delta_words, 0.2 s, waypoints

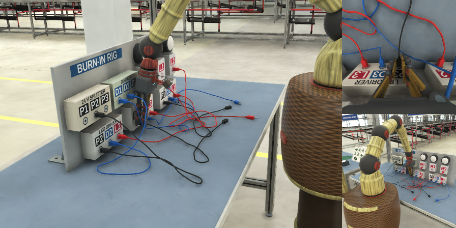R -125 508 1328, -17 98 7, -37 1 -93, 14. Camera 558, -1 35 94, 100 4 0

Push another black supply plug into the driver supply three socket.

R right 1 away 1 tipaway 0 open 16
